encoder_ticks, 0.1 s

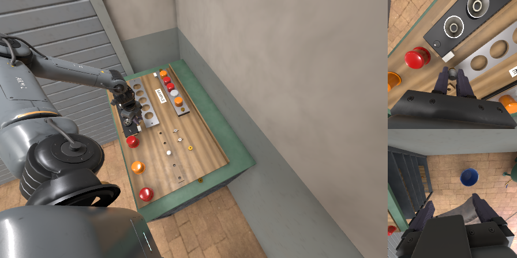R joints -35 132 16 130 -49 10 153, 363 -336 267, 0 0 -100, 0 -100 0, 94. L joints 43 106 -89 106 -44 0 31, 192 612 113, 0 0 -100, 86 52 0, 23. Torso joints 594. Base. Head 55 61. Camera 197 54 829, 27 40 -87, 82 -57 0
1648,3544,2235,3530,1485,2158,3787,94,2532,3257,1037,3255,1551,2052,2405,23,594,0,0,2048,2679,2742

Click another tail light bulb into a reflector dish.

1648,3545,2235,3530,1485,2158,3787,94,2512,3263,1023,3162,1580,2123,2339,0,594,0,0,2048,2679,2742
